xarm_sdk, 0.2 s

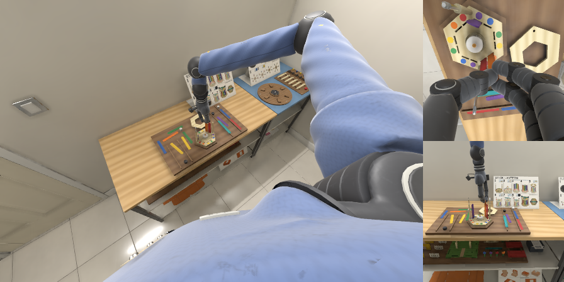R 754 -211 174, 8 -8 -99, 99 12 7, 0, tips 0 -5 176, 15 7 176, -15 7 178. Base. Head -20 55. Camera 126 -30 883, 53 -19 -82, -34 -94 0
arm.set_servo_cartesian([753.7, -210.9, 174.0, 175.9, 5.3, 96.4])
arm.set_gripper_position(0)
arm.move_thumb(0.0, -5.1, 175.5)
arm.move_index(15.2, 6.9, 176.5)
arm.move_middle(-15.2, 7.3, 177.7)
base.move(0.0, 0.0, 0.0)
head.move(-19.8, 55.1)

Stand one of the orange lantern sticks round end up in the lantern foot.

arm.set_servo_cartesian([753.8, -210.6, 168.3, 175.8, 5.3, 96.4])
arm.move_thumb(0.0, 3.2, 171.8)
arm.move_index(15.2, 2.6, 174.7)
arm.move_middle(-15.2, -2.1, 173.8)
head.move(-19.7, 55.1)
